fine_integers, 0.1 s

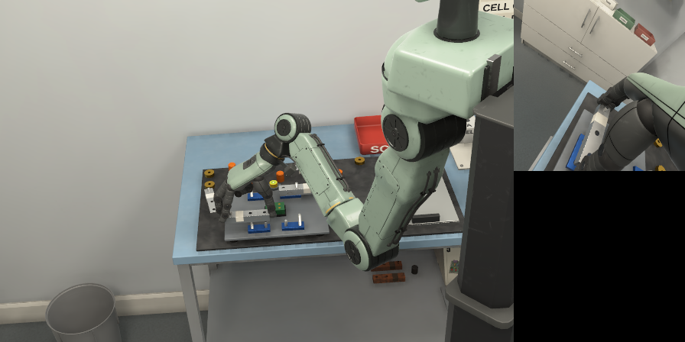R 584 -8 88, -2 5 -100, 70 71 3, 106, tips 20 -6 149, 31 120 151, 8 118 150, -13 51 67. Base. Camera -502 911 1222, 61 -54 -58, -70 -71 -8
58420,-770,8769,-11771,-28706,-670,10590,1990,-578,14869,3111,12036,15062,807,11808,15043,-1334,5138,6730,0,0,0

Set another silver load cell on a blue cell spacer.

58425,-772,8259,-11774,-28705,-675,9108,2190,2428,15063,3060,10936,15261,788,10800,15100,-1329,5054,6784,-5,0,1
